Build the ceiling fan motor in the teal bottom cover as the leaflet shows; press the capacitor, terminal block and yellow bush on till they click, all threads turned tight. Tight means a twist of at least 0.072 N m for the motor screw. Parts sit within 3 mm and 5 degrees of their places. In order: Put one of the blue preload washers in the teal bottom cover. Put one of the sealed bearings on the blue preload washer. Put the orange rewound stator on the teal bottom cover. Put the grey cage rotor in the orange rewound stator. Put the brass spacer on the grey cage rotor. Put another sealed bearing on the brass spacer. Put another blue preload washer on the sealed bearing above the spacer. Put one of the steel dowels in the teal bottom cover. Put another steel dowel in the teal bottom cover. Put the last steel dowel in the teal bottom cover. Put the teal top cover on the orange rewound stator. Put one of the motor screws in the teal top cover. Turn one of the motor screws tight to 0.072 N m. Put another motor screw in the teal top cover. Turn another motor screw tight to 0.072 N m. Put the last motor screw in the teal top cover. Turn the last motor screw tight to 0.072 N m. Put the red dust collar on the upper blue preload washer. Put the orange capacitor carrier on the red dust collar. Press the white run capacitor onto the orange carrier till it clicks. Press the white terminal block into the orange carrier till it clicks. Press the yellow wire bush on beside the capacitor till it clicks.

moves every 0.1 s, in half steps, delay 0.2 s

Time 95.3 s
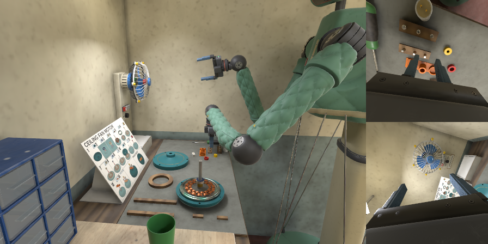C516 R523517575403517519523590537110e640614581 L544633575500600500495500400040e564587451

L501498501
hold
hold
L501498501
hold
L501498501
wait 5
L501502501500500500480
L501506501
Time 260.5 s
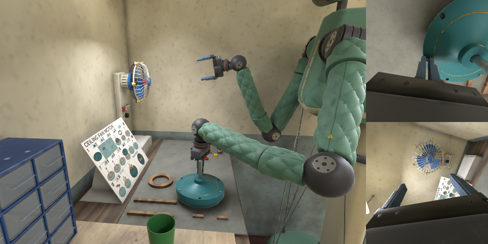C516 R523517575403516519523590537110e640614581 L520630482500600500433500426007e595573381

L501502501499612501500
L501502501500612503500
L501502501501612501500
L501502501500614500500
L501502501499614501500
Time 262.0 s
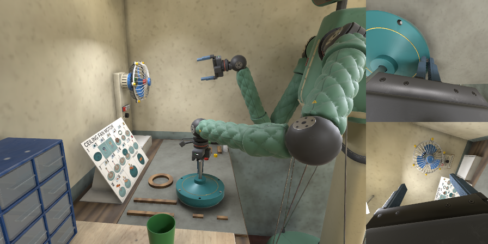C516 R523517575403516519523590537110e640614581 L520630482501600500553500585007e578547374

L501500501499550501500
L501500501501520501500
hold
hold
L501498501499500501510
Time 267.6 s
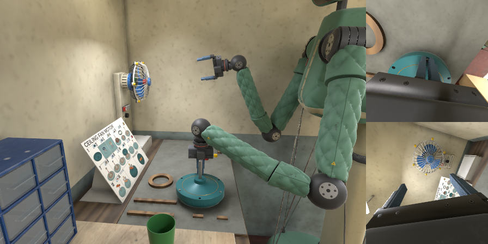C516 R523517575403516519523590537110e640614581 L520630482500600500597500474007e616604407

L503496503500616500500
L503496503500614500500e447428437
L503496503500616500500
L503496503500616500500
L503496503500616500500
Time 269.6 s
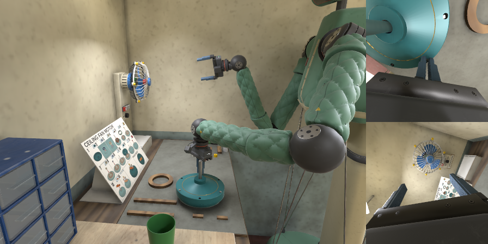C516 R523517575403516519523590537110e641614581 L520630482501600500465500594007e581552375

L501496501500616500500
L501496501501614501500
L501496501501606501500
L501496501501596501500
L501496501500568500500
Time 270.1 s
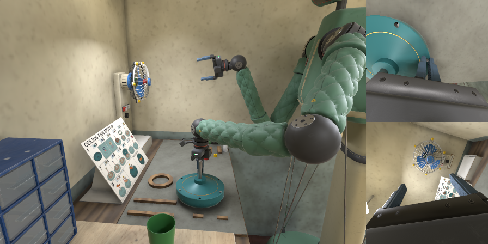C516 R523517575403516519523590537110e641614581 L520630482501600500560500580007e577546374

L501496501500534500500
hold
hold
L501496501501498501510
L501496501501498501506
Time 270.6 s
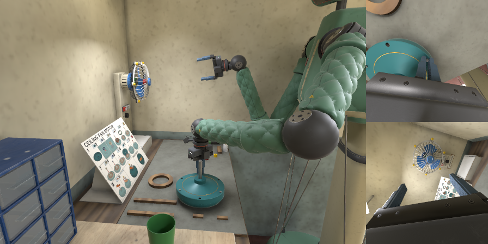C516 R523517575403517519523590537110e641614581 L520630482501600500582500557007e576544374

hold
L501496501499500501500
L503496503499496501500
L504496501500468500500
L504498501500436500500
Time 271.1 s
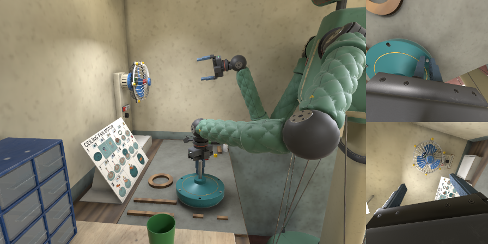C516 R523517575403517519523590537110e641614581 L519630482500600500581500559013e576544374

L503498500500408500500
L501496501500394500500
L503496500500388500500
L503498503500386500500
L503498500500386500500
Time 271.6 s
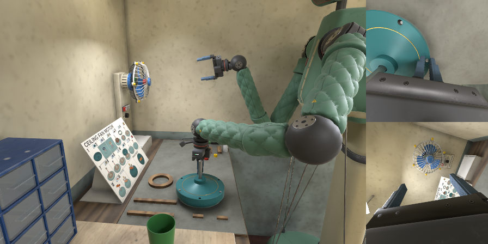C516 R523517575403517519523590537110e641614581 L520630482500600500516500599013e579548374

L501498501500382500500
L501496501500386500500
L504498501499384499500
L504496501499384499500
L501496501499386501500
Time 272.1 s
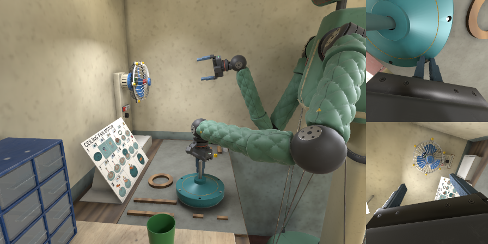C516 R523517575403517519523590537110e641614581 L520630482501600501424500565013e584555375

L501498501499386501500
L504498501500386500500
L503496500500386500500
L501496501500386500500
L501498501500386500500e527552524
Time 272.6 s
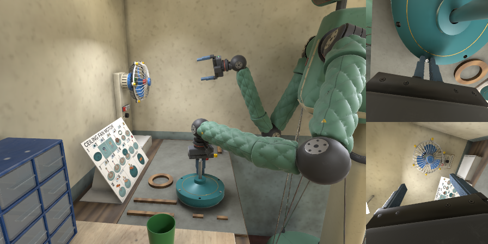C516 R523517575403517519523590537110e641614581 L520630482500600501405500469013e590564377

L501498501500386500500
L504498501499384499500
L503496500499386499500
L504498501500386500500
L503498503499386501500
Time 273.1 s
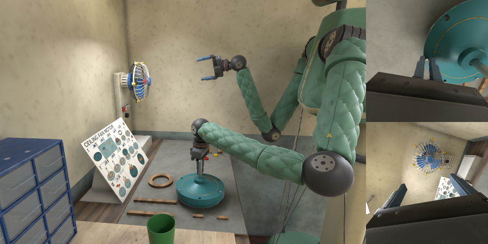C516 R523517575403517519523590537110e640614581 L520630482500600500477500403013e598577383

L503498503499386501500
L501496501500386500500
L503498500500384500500
L503498500499386499500
L503498503497386500500
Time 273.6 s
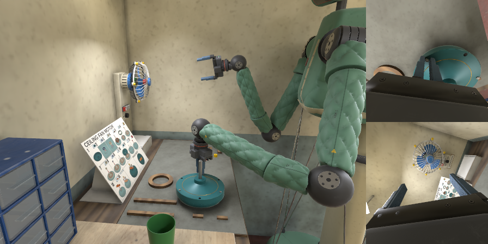C516 R523517575403517519523590537110e640614581 L520630482500600501563501423013e607590392

L503498503499384501500
L503496503499386501500
L503496500499388501500
L501496501499400501500e530548594
L503498503499416499500
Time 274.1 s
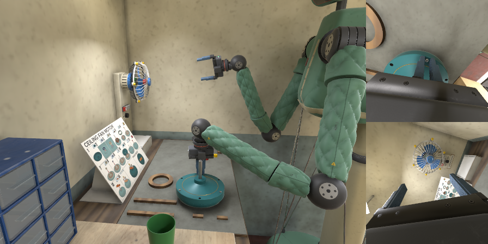C516 R523517575403517519523590537110e640614581 L520630482500600500599500513013e619607412

L503498503499450499500
L501496501499482501500
hold
hold
L501496501500502500487
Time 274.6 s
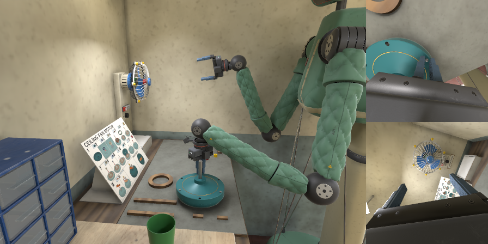C516 R523517575403517519523590537110e640614581 L520630482500600500581500559013e626616428

hold
L503496503500500500500
hold
L503496503500504500500
L501496501500532500500
L501496501500564500500e467468435
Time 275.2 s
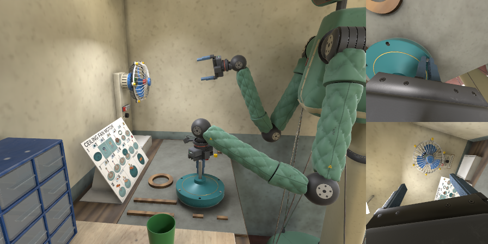C516 R523517575403517519523590537110e640614581 L520630482500600500581500559007e626615428

L501496501500592500500
L501496501500608500500
L503496503501614501500e446434405
L503496503500616503500
L503496503499616501500
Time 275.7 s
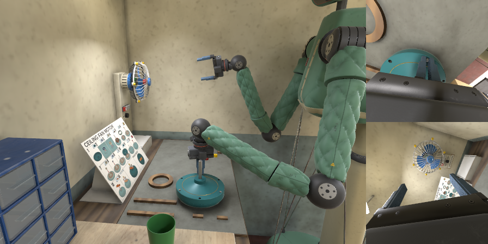C516 R523517575403516519523590537110e640614581 L520630482501600500600499494007e617604407

L503496503499616501500
L503496503500616500500
L503496503500618500500
L503496503500618500500
L504496501500614500500
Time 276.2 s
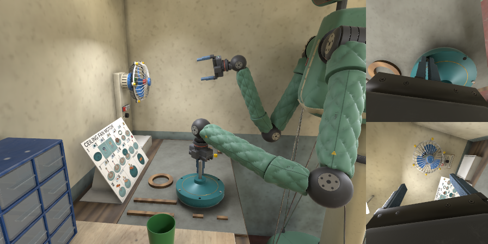C516 R523517575403516519523590537110e640614581 L519630482500600500547500412007e604586389

L504496501500612500500
L504496501500616500500
L504496501500614500500
L504496501500614500500
L504496501500614500500
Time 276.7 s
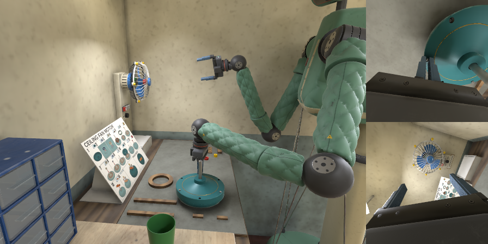C516 R523517575403517519523590537110e641614581 L519630482500600500448500414007e594571380

L503496500500616500500
L503494500500616500500
L503494500499616501500
L503494500499616501500
L503494500500614500500
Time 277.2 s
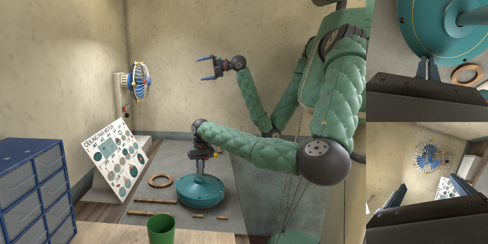C516 R523517575403516519523590537110e641614581 L520630482500600501401500488007e588562377

L503494500500614500500
L501494501500616500500
L501494501499616501500
L501494501499614501500
L501494501500616500500
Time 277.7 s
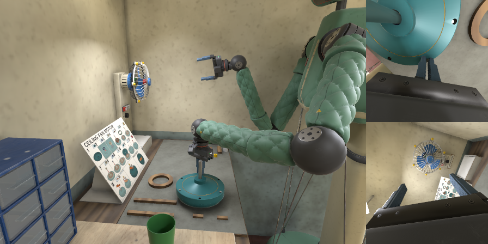C516 R523517575403516519523590537110e641614581 L520630482501600500447500585007e582552375

L501494501500614500500
L501494501501616501500
L501494501501614501500
L501494501501602501500
L501494501500584500500
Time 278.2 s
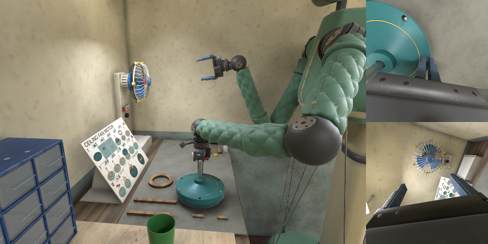C516 R523517575403517519523590537110e641614581 L520630482501600500535500594007e578547374

L501494501500550500500
hold
hold
hold
L501494501500500500510
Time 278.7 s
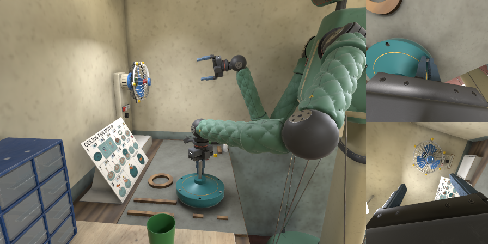C516 R523517575403517519523590537110e641614581 L520630482500600500582500558007e576544374

L501494501500500500506
hold
hold
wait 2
L503498503500482500500
L503498503500452500500
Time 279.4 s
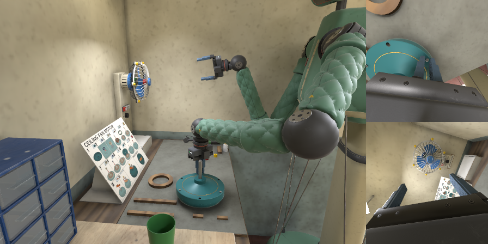C516 R523517575403516519523590537110e641614581 L520630482501600500582500558013e576544374

L504496501500422500500
L503496500499400501500
L501496501499388501500
L504498501500386500500
L503498500500386500500
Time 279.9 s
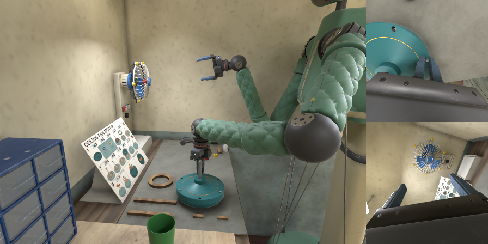C516 R523517575403517519523590537110e641614581 L520630482500600500535500594013e579548374

L501498501500386500500
L501498501500384500500
L503496503500386500500
L504496501499386501500
L504496501497384500500
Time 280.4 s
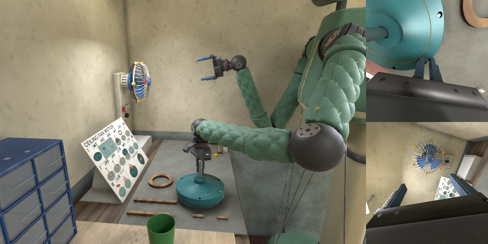C516 R523517575403517519523590537110e641614581 L520630482501600501447500585013e582553375

L503498500499384499500
L501498501500386500500
L503498500500386500500
L501496501500382500500
L503496503500386500500
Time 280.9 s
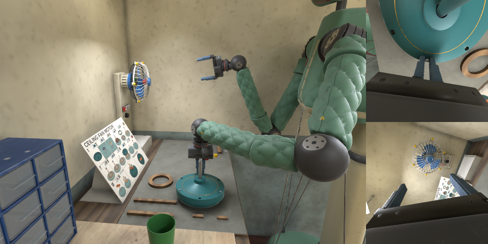C516 R523517575403517519523590537110e641614581 L520630482501600500400501501013e587561377

L503498503499384501500
L503498500499384501500
L503498500500386500500
L501496501500386500500
L501496501500386500500
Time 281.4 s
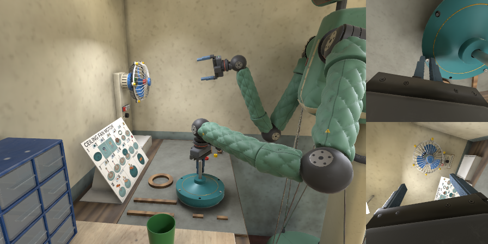C516 R523517575403517519523590537110e641614581 L520630482499600500458500409013e596574381

L503498503500384500500
L503498500499386499500e540568553
L503498500499384499500
L504498501499384501500
L503496503499386501500
